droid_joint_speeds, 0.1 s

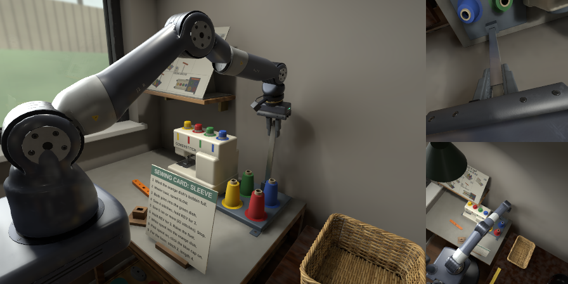R joints 12 63 36 3 65 -13, 744 -133 263, 26 -1 -97, -1 100 -1, 20. Torso joints 580. Base. Camera -62 -491 520, 73 59 -33, 64 -77 4

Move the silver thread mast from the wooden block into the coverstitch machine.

[0.00, 0.02, 0.02, 0.00, -0.03, -0.01, 0.89, 0.000, 0.000, 0.000, 0.00]
